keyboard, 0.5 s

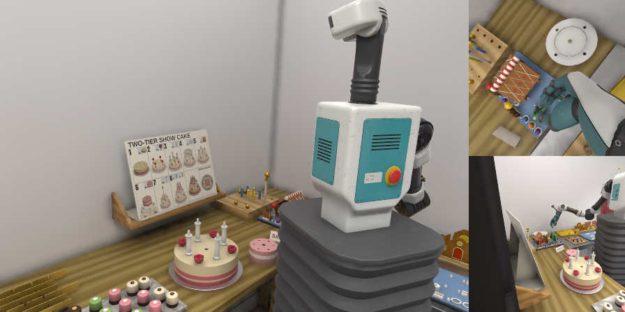R 426 521 1454, -74 63 -26, 22 59 78, 19, tips 15 30 124, 24 64 125, 6 64 125, -10 40 66, -21 39 60. Base. Camera 691, 1 25 97, 100 -4 0

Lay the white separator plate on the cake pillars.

> d28 f11 w16 k7 e18 j4
